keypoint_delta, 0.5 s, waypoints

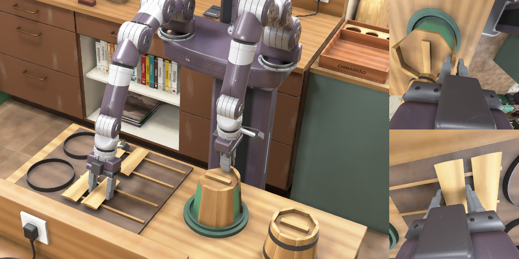R -246 1317 1477, -12 97 -21, -89 -1 46, 53. L 138 1192 1473, 4 100 9, 46 -10 88, 18. Base. Camera 2149, 2 59 81, 100 -3 0

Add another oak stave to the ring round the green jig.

R504433509513493494552513513 L478459511443498515466497487 B500500500
